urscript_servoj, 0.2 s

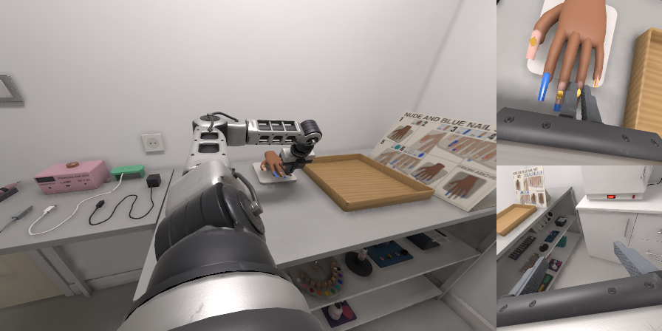R joints -4 60 47 135 -85 75 0, 378 -303 241, 76 50 -42, 55 -84 0, 110. L joints 32 97 -35 96 -114 87 93, 343 629 77, 2 49 -87, 100 -2 1, 9. Torso joints 313. Base. Head 78 27. Camera 58 87 396, 19 87 -45, 98 -21 0
servoj([-0.0722, 1.0456, 0.8117, 2.3507, -1.4870, 1.3015, -0.0062]) # right
rq_move(0) # right
servoj([0.5573, 1.6853, -0.6158, 1.6704, -1.9880, 1.5113, 1.6148]) # left
rq_move(234) # left
set_torso([0.313])
set_base([0.000, 0.000, 0.0000])
set_head([1.3603, 0.4708])

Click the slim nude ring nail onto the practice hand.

servoj([-0.0654, 1.0633, 0.7997, 2.3510, -1.4892, 1.2922, 0.0075]) # right
servoj([0.5405, 1.6688, -0.6424, 1.6522, -1.9784, 1.4772, 1.6086]) # left
rq_move(239) # left
set_torso([0.312])
